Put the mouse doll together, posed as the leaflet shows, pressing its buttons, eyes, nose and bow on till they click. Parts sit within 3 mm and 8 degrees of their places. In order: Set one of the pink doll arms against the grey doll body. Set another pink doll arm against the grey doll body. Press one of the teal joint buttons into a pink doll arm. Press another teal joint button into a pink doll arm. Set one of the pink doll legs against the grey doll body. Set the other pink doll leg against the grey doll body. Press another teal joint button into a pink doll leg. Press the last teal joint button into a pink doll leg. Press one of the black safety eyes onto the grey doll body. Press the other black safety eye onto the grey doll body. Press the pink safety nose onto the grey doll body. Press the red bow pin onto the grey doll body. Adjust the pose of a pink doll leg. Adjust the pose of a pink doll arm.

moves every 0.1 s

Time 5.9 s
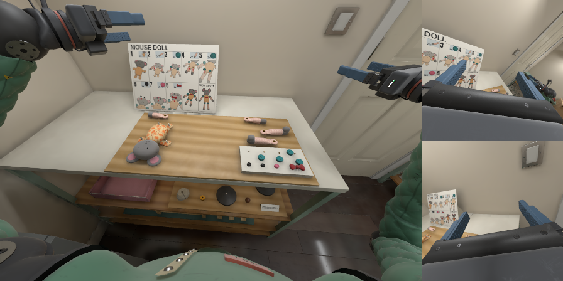C546 R605536361471507595596502529110e653645265 L451514367570507571568463437110e320587291

R500499499 L500499499
R501498499 L500498499
R501495499e499497501 L500495498e502499502
R501492499e499494500 L501492498e502495502
R500489498e498491500 L501488498e501491502
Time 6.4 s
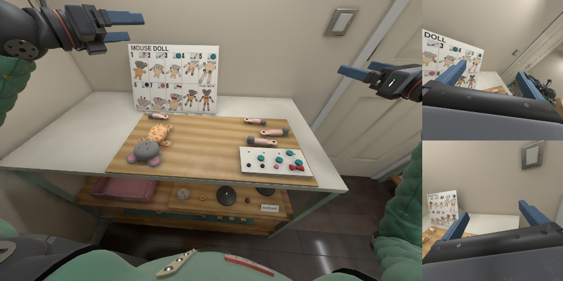C546 R606535361471507595596502529110e653645265 L451514367570507571568463437110e320587291

R500486498e499488500 L501486499e501489502
R500482499e499484500 L500482499e502485502
R501480499e499481500 L500479499e502483502
R501476499e500478502 L500475499e502480503
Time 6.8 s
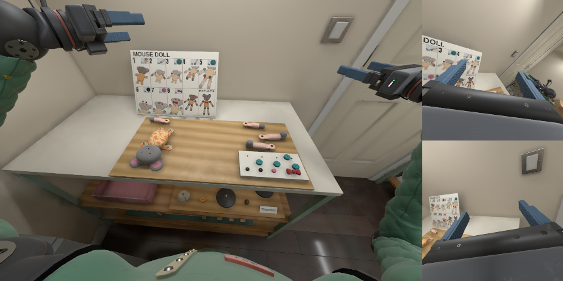C546 R605535361471507595596502529110e653645265 L451514367570507571568463437110e320586291

R501473499e501476504 L500473499e502479505
R500473499e502475504 L500473498e503479506
R500474499e501476503 L501473498e502479505
R500476498e499479501 L501476498e502480503
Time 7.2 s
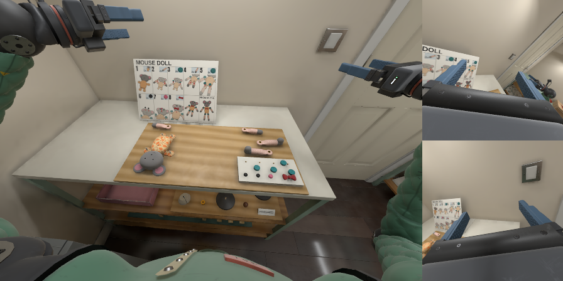C546 R605534361471507595596502529110e654643266 L451513367570507571568463437110e321586292

R501477498e499479501 L500477499e501480502
R501478499e499480500 L500478499e501481501
R500478499e499480500 L500478499e501481502
R500478499e499480501 L501478498e502482502
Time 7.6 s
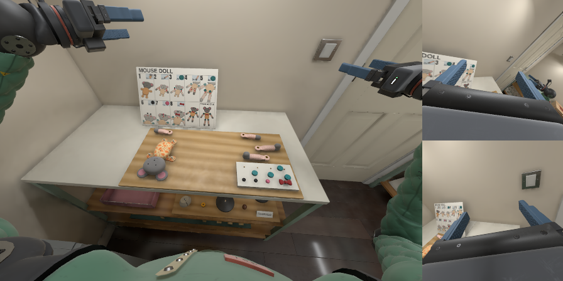C546 R605534361471507595596502529110e654643266 L451513367570507571568463437110e321586292

R500477498e499479501 L500477498e502481503
R501477499e499479500 L500477499e502480502
R501477498e499479500 L500477499e502480502
R501477499e498479500 L501476498e502480503
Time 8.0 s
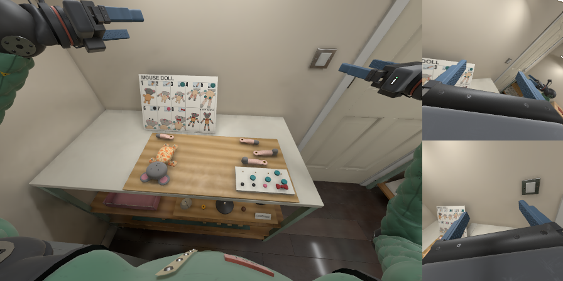C546 R606534360471507595596502529110e654643266 L451513367570507571568463437110e321586292

R500476499e498478501 L501476498e502480503
R500476499e499478501 L500476499e502479503
R501477498e499478501 L500476499e501479502
R501476498e500478501 L500476498e502480503
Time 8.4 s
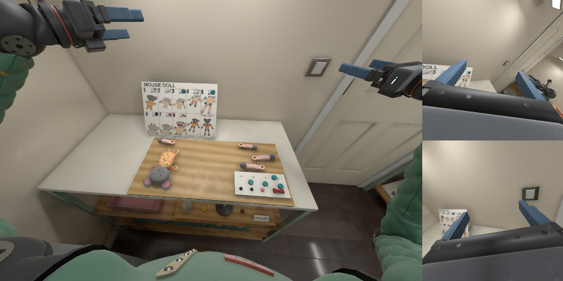C546 R605534360471507595596502529110e654642266 L451513367570507572568463437110e321585291

R500477498e499479501 L500477498e502481503
R500478499e499480501 L500478499e502481503
R501479499e499481501 L501478499e502481503
R501478499e499480501 L501478498e502482503
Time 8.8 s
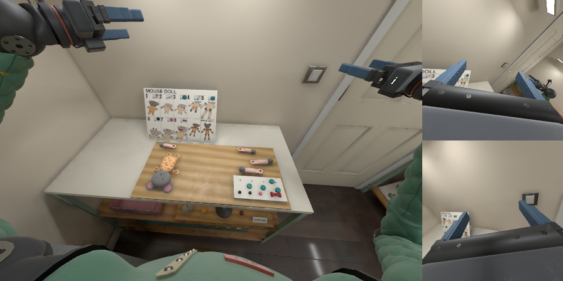C546 R605534360471507595596502529110e654643266 L451513367570507571568463437110e321586291

R501476498e499478501 L500476498e502481503
R500477498e498479500 L500477498e502481502
R500478498e498479500 L500477498e502480502
R500477499e499479501 L501476499e502480503
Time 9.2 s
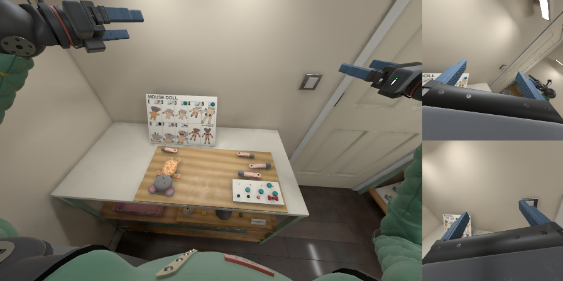C546 R605534360471507595596502529110e654644266 L451513367570507571568463437110e321586291

R501476499e499478502 L501476499e502480504
R501476499e499478502 L500476499e502480503
R501477499e499479501 L500477498e502481502
R500476498e500478501 L500476498e502480503
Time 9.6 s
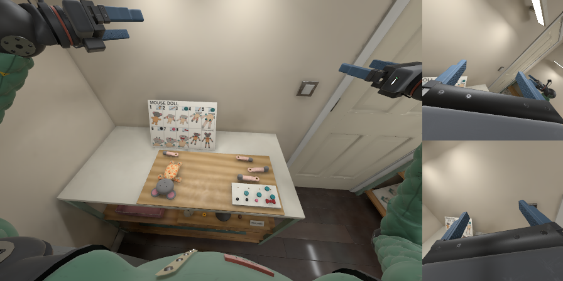C546 R605534360471507595596502529110e654642266 L451513367570507571568463437110e320585291

R501477498e499478501 L501476498e502480503
R501477498e499479501 L500476498e502480503
R501478499e499480502 L500478498e502482503
R500477499e499479502 L500477499e502482503
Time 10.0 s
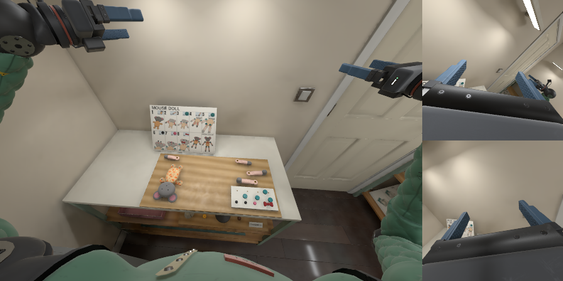C546 R606534360471507595596502529110e654642266 L451513367570507571568463437110e320585291

R500477498e499479501 L501478499e502481503
R500477498e499479501 L501477498e502481503
R501477498e499479501 L500477498e502481503
R501479498e498480500 L500478498e502482502
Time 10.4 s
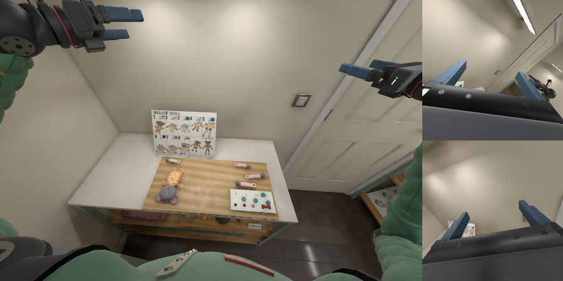C546 R605534360471507595596502529110e654644266 L451513367570507571568463437110e320586291

R501481498e496482498 L500481498e501482501
R501485499e495486498 L501484498e501485500
R501488499e497490499 L501488498e502490501
R500491499e499493501 L500492499e502495503
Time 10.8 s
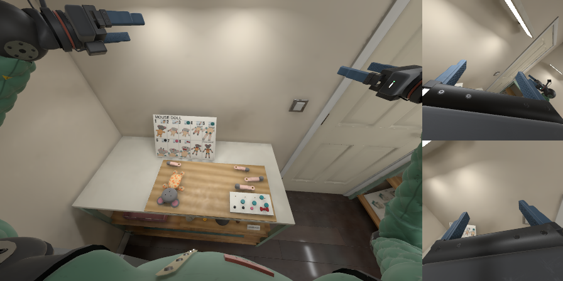C546 R606536360471507595596502529110e653645264 L451515367570507571568463437110e320586290

L500495499
hold
R501498498
hold
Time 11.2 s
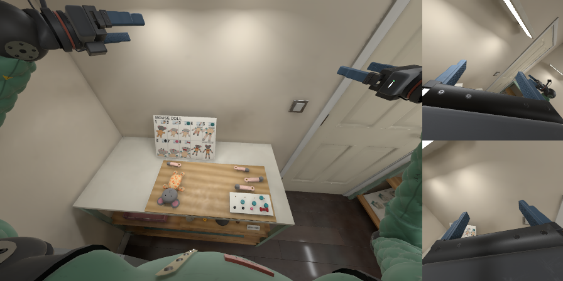C546 R605536360471507595596502529110e653645264 L451515367570507571568463437110e320586290

hold
hold
Le507510509
Le514521516
Le520529521
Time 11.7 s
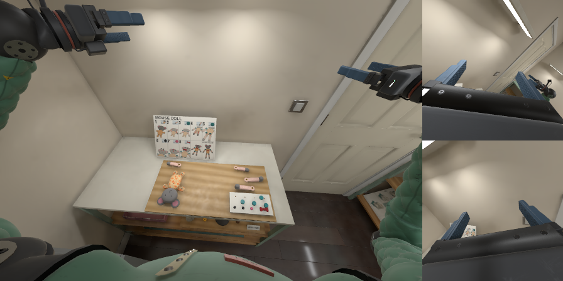C546 R605535360471507595596502529110e653645265 L451514367570507571568463437110e322590292

Le523530523
Le524530523
Le526530523
Le527528523
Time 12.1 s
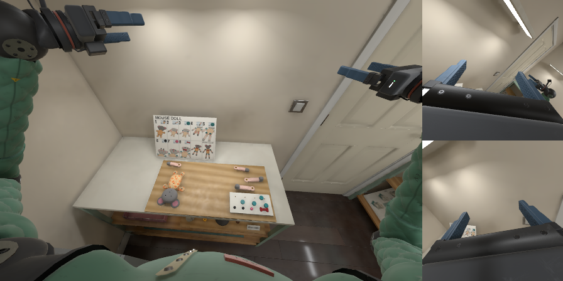C546 R605536360471507595596502529110e653645264 L451515367570507571568463437110e331602300

Le528527522
Le529526522
Le530525522
Le528522520
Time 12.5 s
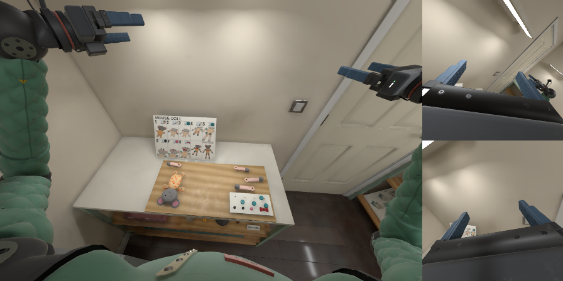C546 R605536360471507595596502529110e653645264 L451515367570507571568463437110e342612309

hold
hold
hold
hold
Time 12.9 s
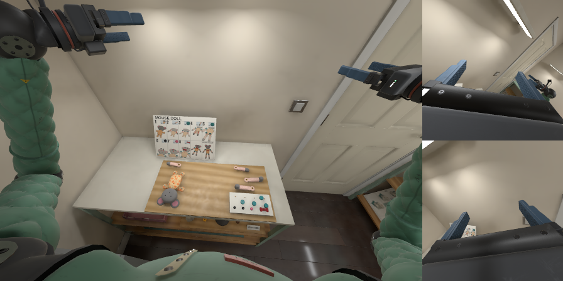C546 R605536360471507595596502529110e653645264 L451514367570507571568463437110e346615311

B497498506
B492494517
B487490530
B481485541
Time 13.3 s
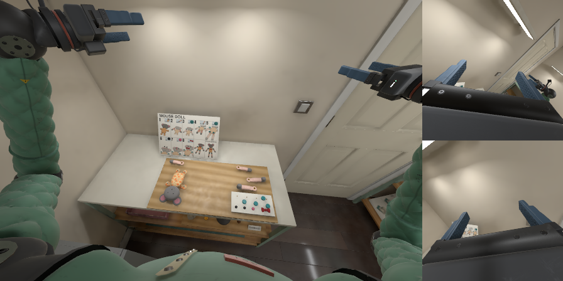C546 R605536359471507595596502529110e653645263 L451515366570507571568463437110e346615310

B476481552
B472477563
B469474571
B467473575
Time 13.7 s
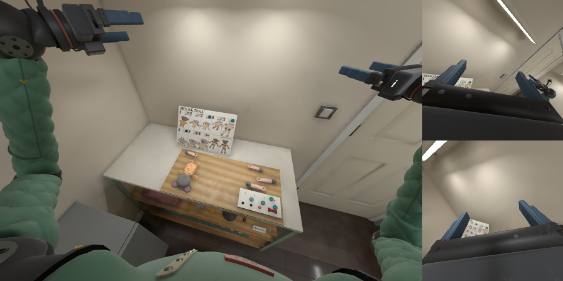C546 R605535359471507595596501529110e653645264 L451514366570507571568463437110e346615311

B464471580
B465471579
B466471578
B467472575
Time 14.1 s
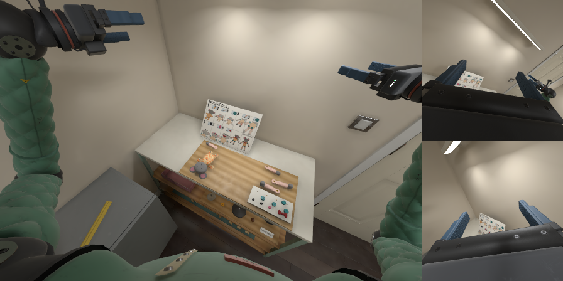C546 R605535360471507595596501529110e653645265 L451514367570507571568463437110e346615312

B469475569
B473479559
B477483550
B483487538
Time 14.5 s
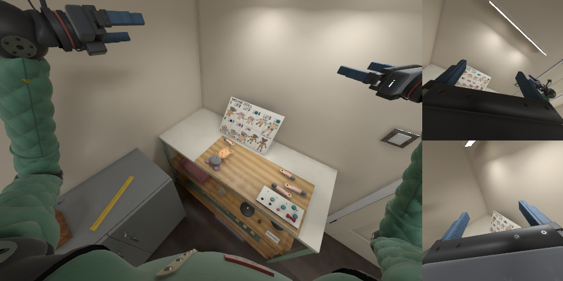C546 R605535361471507595596502529110e652645265 L451514367570507571568463437110e346615313

B489491525
B494495512
hold
hold
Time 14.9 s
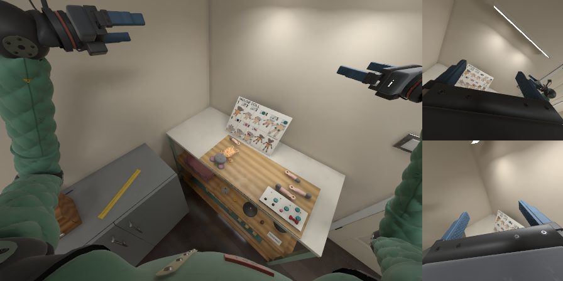C546 R605536361471507595596502529110e652645265 L451514368570507571568463437110e346615312

hold
hold
hold
hold
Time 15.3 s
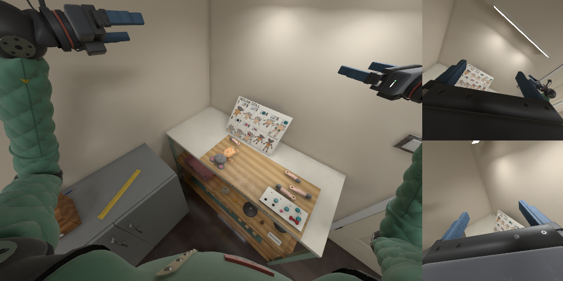C546 R605535360471507595596502529110e653645264 L451514367570507571568463437110e346615311

hold
hold
hold
hold
